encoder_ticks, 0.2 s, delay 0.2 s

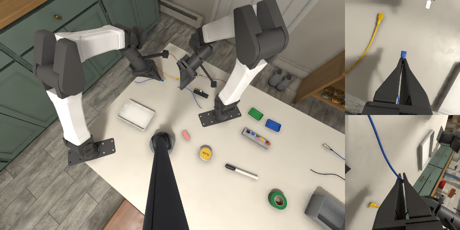R joints 6 4 130 59 37 -34, 222 -160 58, -22 78 -59, -45 45 77, 5. L joints 43 32 86 59 66 104, 302 -68 58, -23 -33 -91, -87 49 4, 4. Camera -106 -16 619, 35 -10 -93, -28 -96 0
2119,2093,3530,2717,2468,1663,5,2532,2410,3022,2722,2802,3233,4

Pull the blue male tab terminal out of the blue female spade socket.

2119,2093,3530,2717,2468,1663,0,2554,2458,3066,2624,2758,3237,0
